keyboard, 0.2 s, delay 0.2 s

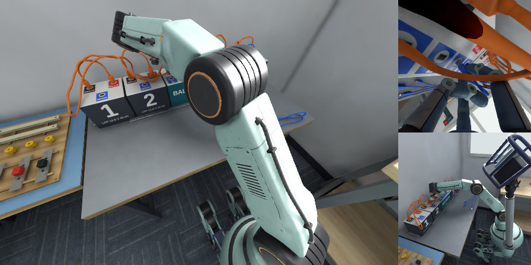R -36 291 555, 64 62 45, 44 -78 45, 18, tips 0 28 102, 15 5 148, -8 0 146. Base. Camera 448, 0 81 59, 100 0 0

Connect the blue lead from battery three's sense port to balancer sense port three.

> f7 w1 x15
